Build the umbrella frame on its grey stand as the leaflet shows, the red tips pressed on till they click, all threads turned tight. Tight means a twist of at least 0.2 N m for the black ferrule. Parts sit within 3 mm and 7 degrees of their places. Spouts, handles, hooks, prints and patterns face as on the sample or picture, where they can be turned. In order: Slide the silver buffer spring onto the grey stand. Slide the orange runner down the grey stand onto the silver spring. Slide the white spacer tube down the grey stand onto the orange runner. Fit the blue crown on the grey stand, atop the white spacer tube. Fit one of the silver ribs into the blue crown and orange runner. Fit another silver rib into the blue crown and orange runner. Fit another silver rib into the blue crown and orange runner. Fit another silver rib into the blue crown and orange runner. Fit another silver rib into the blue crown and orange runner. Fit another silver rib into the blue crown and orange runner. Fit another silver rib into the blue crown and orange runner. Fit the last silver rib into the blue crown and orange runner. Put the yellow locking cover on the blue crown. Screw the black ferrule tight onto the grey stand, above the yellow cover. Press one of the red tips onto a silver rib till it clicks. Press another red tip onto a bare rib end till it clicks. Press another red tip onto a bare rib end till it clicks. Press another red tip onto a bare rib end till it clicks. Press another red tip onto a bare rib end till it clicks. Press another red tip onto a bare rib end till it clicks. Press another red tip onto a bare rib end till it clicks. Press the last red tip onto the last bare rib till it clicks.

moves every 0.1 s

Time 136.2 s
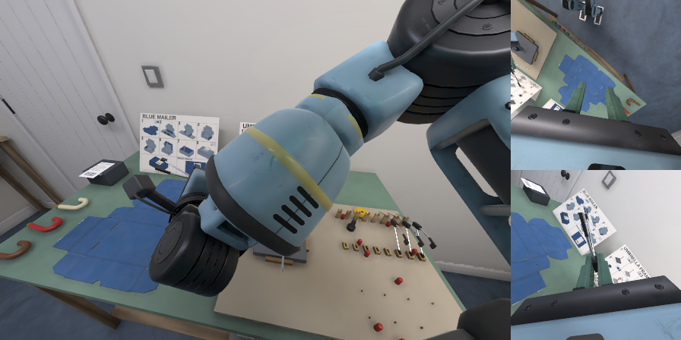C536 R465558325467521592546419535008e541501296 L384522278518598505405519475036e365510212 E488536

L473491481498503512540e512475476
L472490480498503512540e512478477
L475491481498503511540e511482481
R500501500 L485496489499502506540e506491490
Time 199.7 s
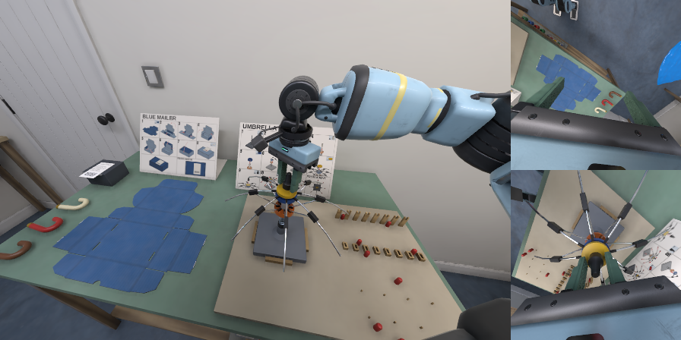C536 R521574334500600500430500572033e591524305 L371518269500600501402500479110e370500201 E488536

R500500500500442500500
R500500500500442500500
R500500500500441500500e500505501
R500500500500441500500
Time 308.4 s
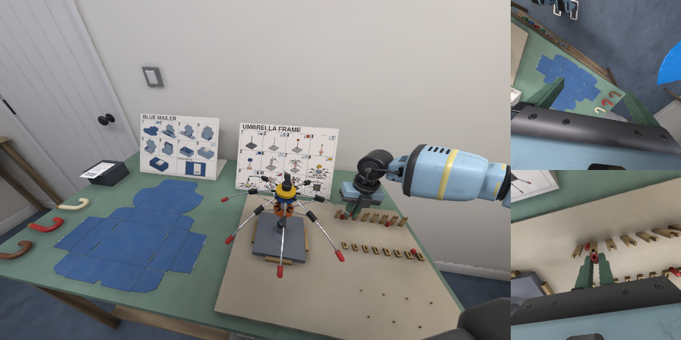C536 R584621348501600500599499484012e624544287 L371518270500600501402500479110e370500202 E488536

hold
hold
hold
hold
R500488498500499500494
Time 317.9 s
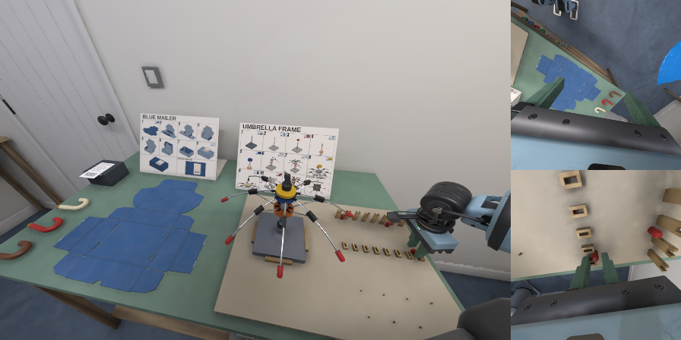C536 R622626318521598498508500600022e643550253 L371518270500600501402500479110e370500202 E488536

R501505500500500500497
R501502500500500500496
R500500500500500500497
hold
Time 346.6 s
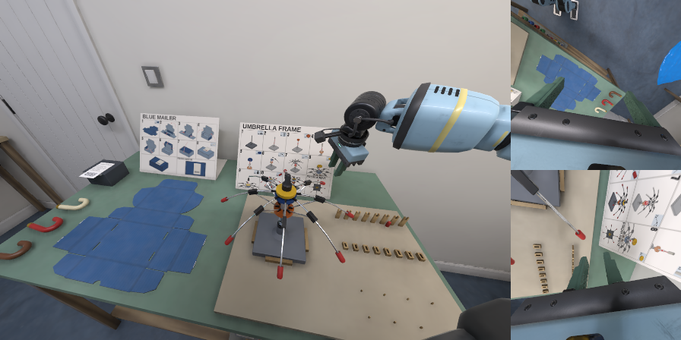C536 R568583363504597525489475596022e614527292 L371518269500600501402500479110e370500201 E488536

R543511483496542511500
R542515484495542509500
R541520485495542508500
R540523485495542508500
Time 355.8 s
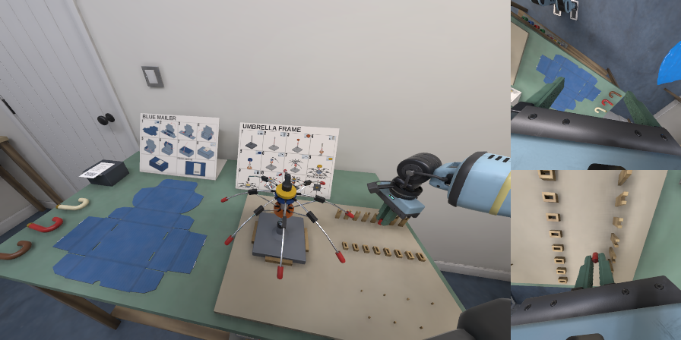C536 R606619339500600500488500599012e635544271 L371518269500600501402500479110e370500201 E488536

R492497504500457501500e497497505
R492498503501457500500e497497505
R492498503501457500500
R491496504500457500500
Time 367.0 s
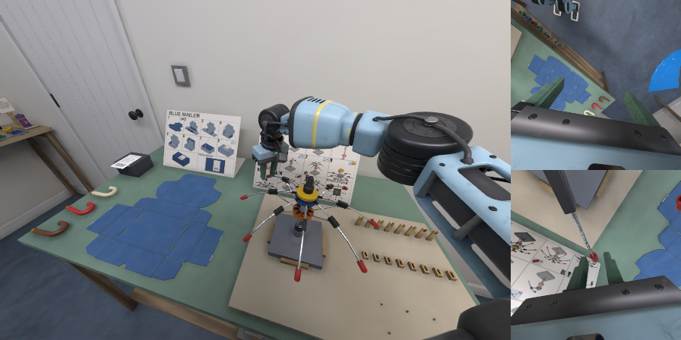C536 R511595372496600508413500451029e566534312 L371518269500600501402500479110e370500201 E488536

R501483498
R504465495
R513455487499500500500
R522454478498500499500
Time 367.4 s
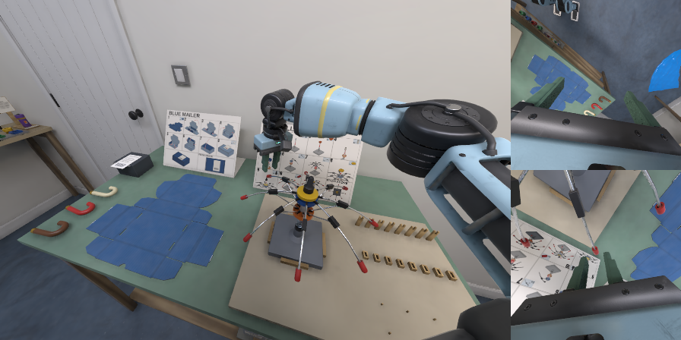C536 R513585370496600508413500451029e570528311 L371518269500600501402500479110e370500201 E488536

R528452474498500499500e533470486
R531453471498500499500
R534457468498500498500
R537463465497500498540
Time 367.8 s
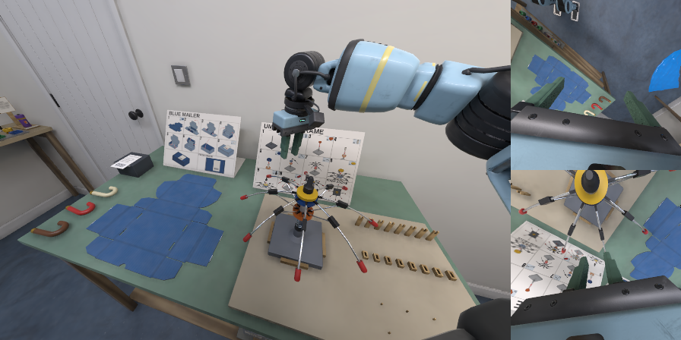C536 R525565358497600506413500452029e586516304 L371518269500600501402500479110e370500202 E488536

R541472462497500499540
R543482460497500499540
R540491463e541499476
R534497468498500498500
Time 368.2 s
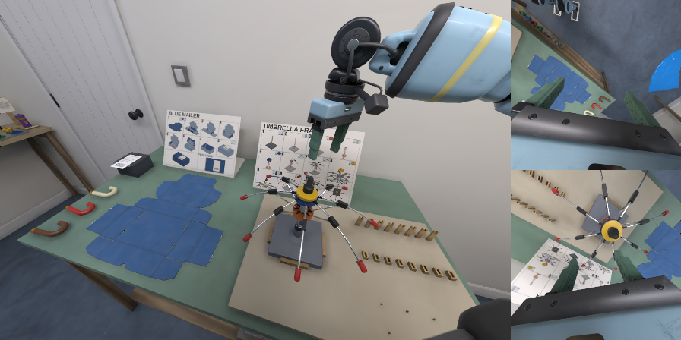C536 R544553340499600503413500451070e605514293 L371518269500600501402500479110e370500202 E488536

R524500477
R514500486
R506501494
R502501499499500500500
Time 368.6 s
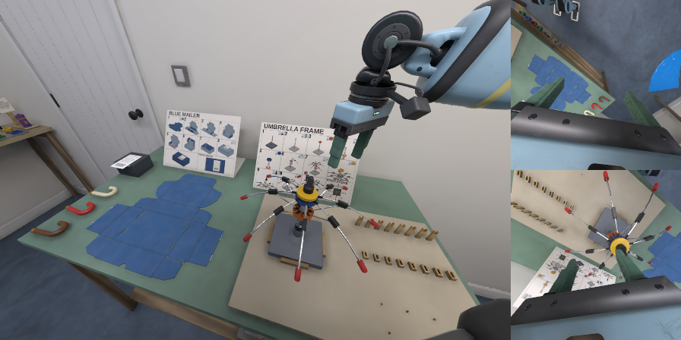C536 R551553333500600501413500452070e612515289 L371518269500600501402500479110e370500201 E488536

hold
hold
R500500500
hold
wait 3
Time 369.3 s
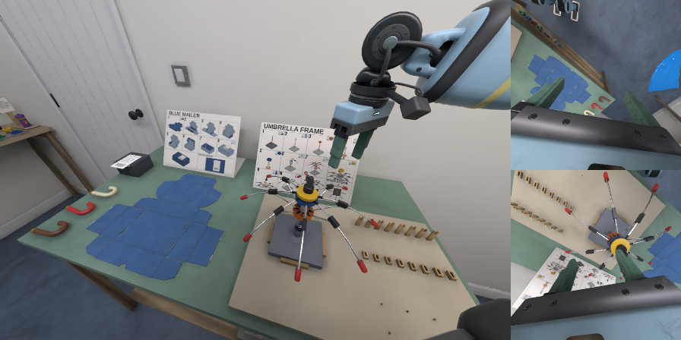C536 R551553333500600501413500452070e612515289 L371518269500600501402500479110e370500201 E488536

R496504495499513500460
R493508489499528500460
R491510485499535500460e501496497
R490510484499539500472e500494497
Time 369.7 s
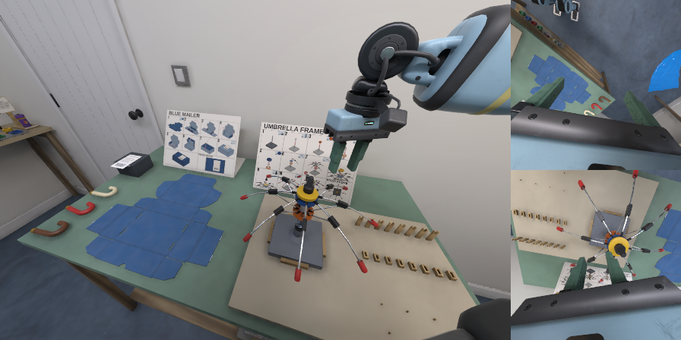C536 R548557328500600499400500491029e613515288 L371518269500600501402500479110e370500201 E488536

R489510484499541500500e499493497
R489511484499541499500
R490511484498541499500
R490511484498541500500
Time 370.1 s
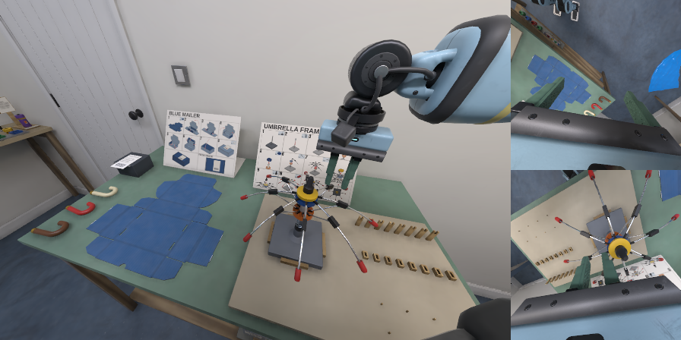C536 R543562321500600498414501551022e612513288 L371518270500600501402500479110e370500202 E488536

R490511484499541499500e499504503
R489511484499541499500e498502503
R489511484498542499500e497499502
R489510484498542499500e496502504
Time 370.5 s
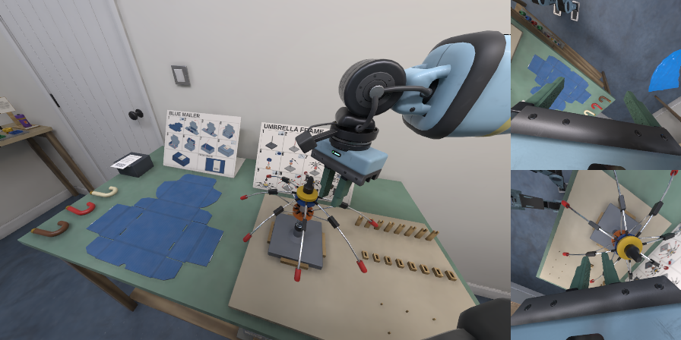C536 R538567314499600496461503592022e611513288 L371518270500600501402500479110e370500201 E488536

R490512484498541498500
R490511484499541498500
R490511484499541498500
R489511484498541498500e495500504
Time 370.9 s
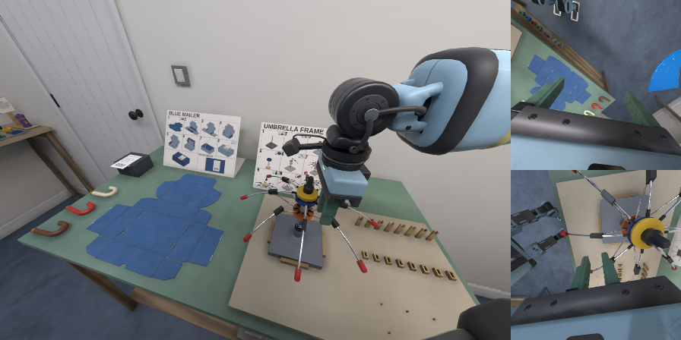C536 R534572307498600495521505598022e609512290 L371518269500600501402500479110e370500202 E488536

R489511484498541498500e494501505
R489511484498541498500e493496503
R489511484499541497500
R490511484498541497500e491496504
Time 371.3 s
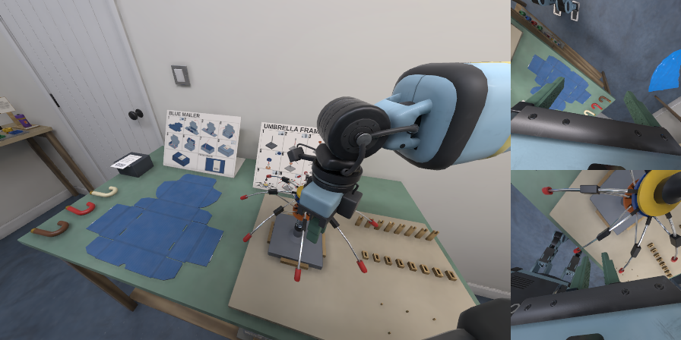C536 R529576300498600493569506572022e605511291 L371518269500600501402500479110e370500201 E488536

R490511484498541497500e493501506
R489511484498541497500
R489511484498541497500
R490511484498541497500e488496504
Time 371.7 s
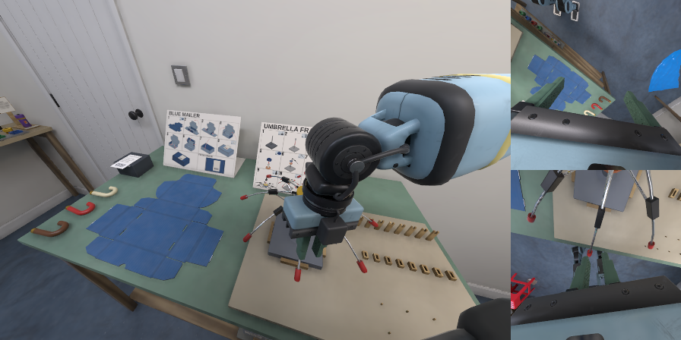C536 R524581292497600491599504510022e601509294 L371518270500600501402500479110e370500201 E488536

R491511486499537497500e489500506
R492513488499530497500e489501507
R495513492499519498500
R498513496
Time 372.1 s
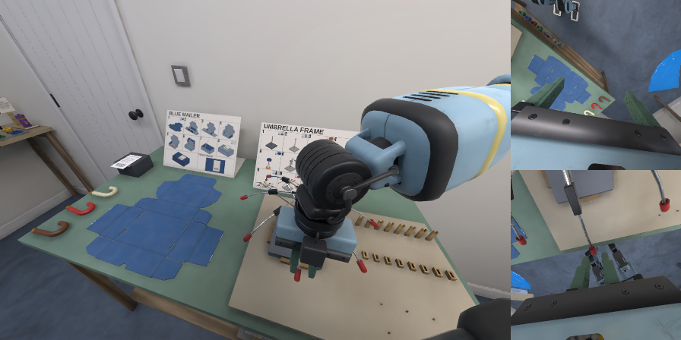C536 R521587288497600491596500473022e596509296 L371518270500600501402500479110e370500201 E488536

R500507499500502500500
R500502500
hold
hold
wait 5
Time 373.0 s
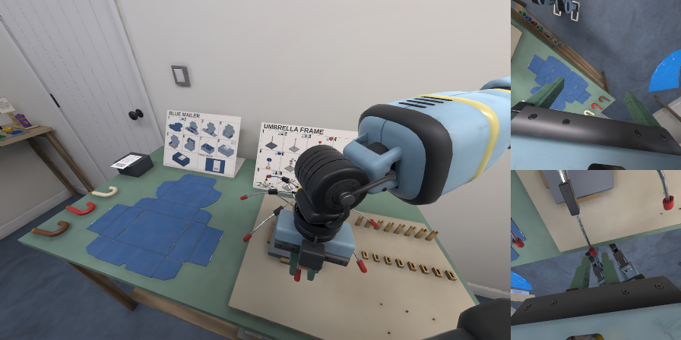C536 R521588288497600491596500472022e596510297 L371518270500600501402500479110e370500202 E488536

R498507499
R496513498
R496513498
R498509499
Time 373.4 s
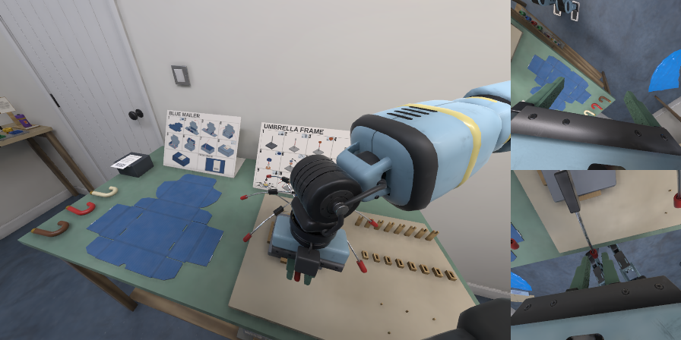C536 R520593287497600491596500472022e593512299 L371518270500600501402500479110e370500201 E488536

R500506499
R500504499500500500478
R500502499
R500501500499500500500
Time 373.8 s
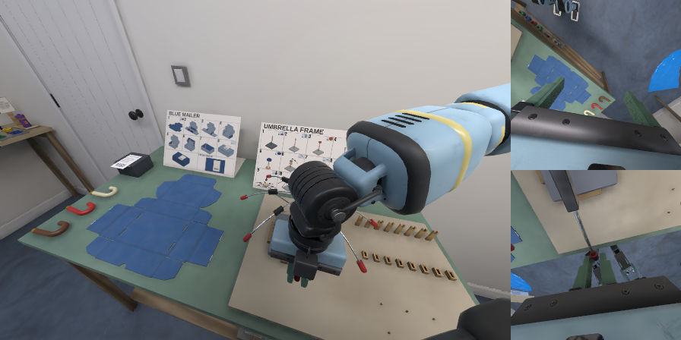C536 R520594287497600491596500472012e593512300 L371518270500600501402500479110e370500202 E488536

hold
hold
hold
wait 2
R501502500
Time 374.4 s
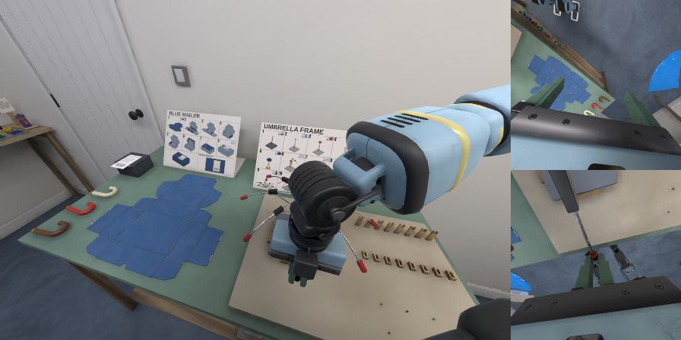C536 R520595287497599490596500472011e593513300 L371518270500600501402500479110e370500202 E488536

R502504501
hold
hold
hold
R501501500500500500518
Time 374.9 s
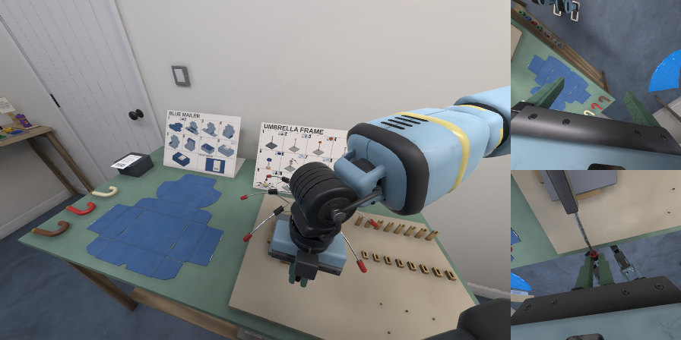C536 R520595287497599490596500472011e593513300 L371518270500600501402500479110e370500202 E488536

R501499500
hold
hold
hold
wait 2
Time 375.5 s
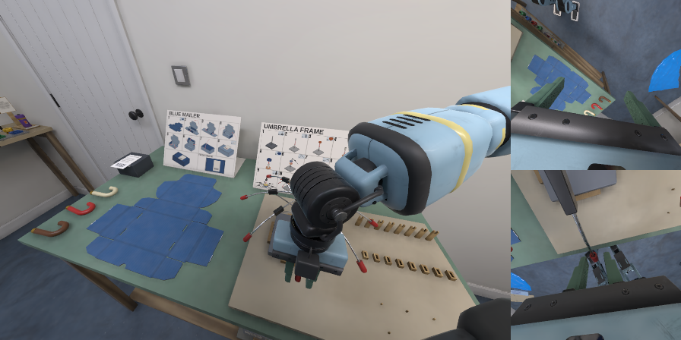C536 R520595287497599490596500472029e593513300 L371518270500600501402500479110e370500202 E488536

R500485501
R502470504500501500540
R510464515501505499540e518487484
R519465526502509499533e526498484
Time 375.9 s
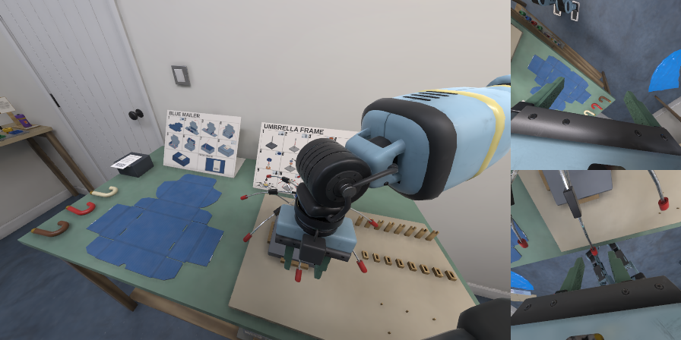C536 R522584290497600491595500469052e598509295 L371518270500600501402500479110e370500202 E488536

R525466534502512498500e530506486
R528469538502514498500e526507487
R529470539502515498500e522510490
R529470538503515498500e517508491
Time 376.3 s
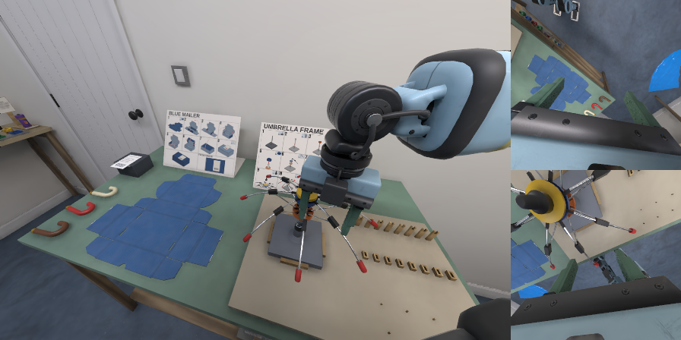C536 R534570306498600494587499450070e610513290 L371518270500600501402500479110e370500201 E488536

R529471539503515498500e513501490
R528471538503514498500
R523475532503512499500
R518482524502509499500
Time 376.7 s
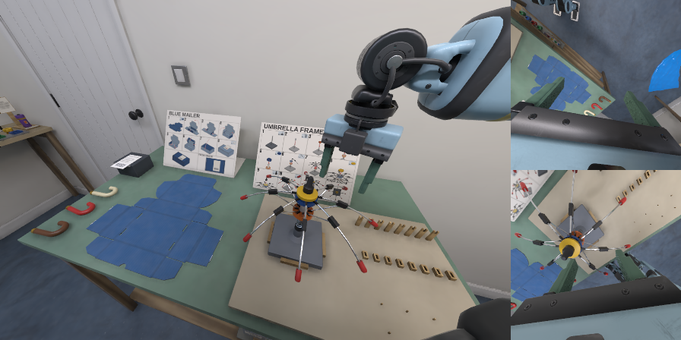C536 R545559320499600498576499435070e614513286 L371518270500600501402500479110e370500201 E488536

R513487517502506499500
R508492511501504499500
R503496505
hold
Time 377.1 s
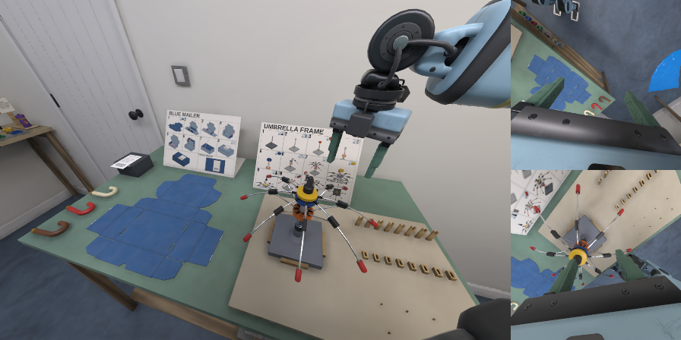C536 R551554327500600499570500428070e614512286 L371518270500600501402500479110e370500201 E488536

hold
hold
hold
hold
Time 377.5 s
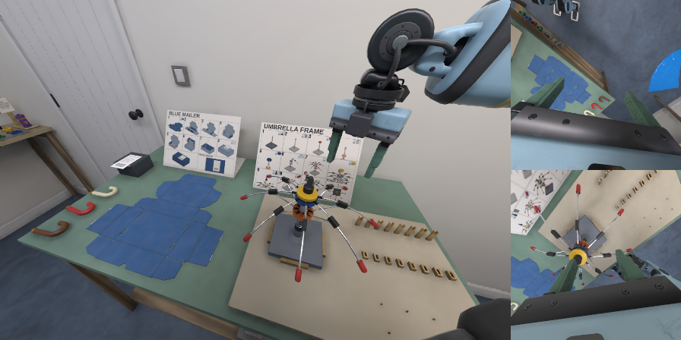C536 R550553327500600500570500428070e614512286 L371518270500600501402500479110e370500202 E488536

hold
hold
hold
hold
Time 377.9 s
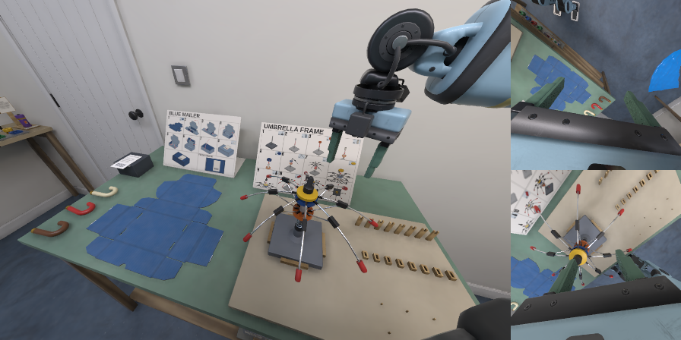C536 R550553327500600500570500428070e614512286 L371518270500600501402500479110e370500202 E488536

done
